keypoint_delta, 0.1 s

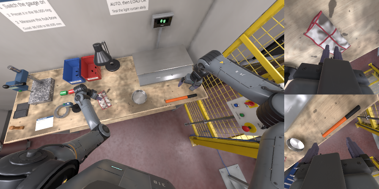R 329 634 311, 0 100 0, 96 0 -28, 94. L -396 829 282, 23 97 0, 89 -21 -41, 18. Base. Camera 902, 0 93 36, 100 0 0

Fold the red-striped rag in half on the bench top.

R500500500 L522491509476506488486500506 B500500500
